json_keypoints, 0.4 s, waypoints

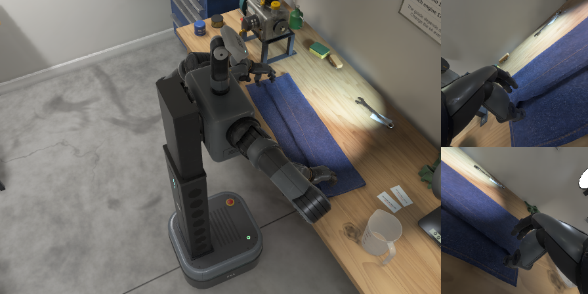R 384 -262 53, 22 -2 -98, 97 -6 22, 51, tips 17 13 123, 27 80 125, 6 80 124, -16 80 121. L 445 355 53, 21 0 -98, -98 5 -21, 50, tips 17 -13 123, 27 -80 124, 6 -80 124, -16 -80 121. Base. Camera -366 -997 1577, 23 56 -80, 92 -40 -2
{"right": {"points": [357.8, -259.7, 170.0, 349.3, -260.0, 45.2, 418.2, -263.9, 60.5], "thumb": [16.9, 13.0, 123.4], "index": [26.6, 80.2, 124.6], "middle": [5.6, 80.2, 124.3], "ring": [-15.5, 79.9, 120.9]}, "left": {"points": [419.7, 355.9, 170.7, 410.6, 357.1, 46.1, 478.8, 353.8, 60.6], "thumb": [16.8, -13.5, 123.4], "index": [26.5, -79.7, 124.4], "middle": [5.6, -79.8, 124.5], "ring": [-15.6, -80.3, 120.9]}, "base": [0.0, 0.0, 0.000]}

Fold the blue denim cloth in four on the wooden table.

{"right": {"points": [341.3, -280.0, 182.5, 313.3, -279.3, 60.5, 384.2, -282.7, 64.9], "thumb": [16.8, 13.2, 123.4], "index": [26.2, 80.3, 124.5], "ring": [-15.3, 80.2, 121.5]}, "left": {"points": [379.8, 357.3, 189.5, 346.1, 359.6, 69.1, 415.9, 356.1, 69.8], "thumb": [16.9, -13.1, 123.6], "index": [26.6, -79.5, 124.4], "middle": [5.6, -79.7, 124.5], "ring": [-15.8, -80.4, 120.9]}, "base": [-0.1, 0.0, 0.000]}
